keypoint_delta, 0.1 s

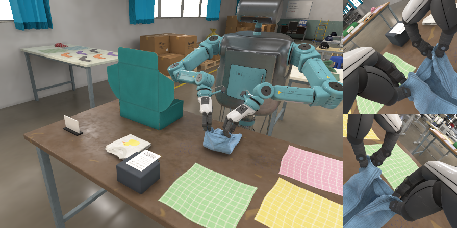R 180 479 913, 12 99 -10, -21 -8 -97, 0, tips 17 42 122, 21 56 125, 4 57 125. L 257 475 857, -17 98 6, 81 10 58, 0, tips 16 -41 124, 21 -56 126, 4 -54 125. Base. Camera 1395, 1 42 91, 100 -3 0

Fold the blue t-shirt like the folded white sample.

R505496508499500499499500499t500511496i499491497m500496498 L505496509500500499500500499t500494498i499506498m500502500 B500500500
